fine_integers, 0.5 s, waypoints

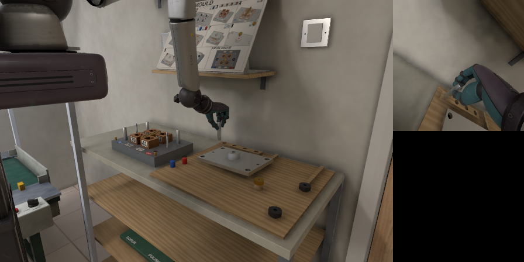R 653 170 105, 39 9 -92, 90 19 40, 7, tips 16 35 124, 24 57 125, 6 57 125, -10 42 56, -22 42 51. Base. Camera -9 -557 380, 58 76 -29, 80 -60 -1
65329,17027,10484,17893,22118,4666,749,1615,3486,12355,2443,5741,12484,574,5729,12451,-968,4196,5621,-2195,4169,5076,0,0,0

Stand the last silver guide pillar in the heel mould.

51891,19147,12094,17380,22940,4256,0,1641,5282,11661,2226,4853,12097,550,4866,12057,-1070,4283,5533,-2133,4094,5117,-9,-17,0
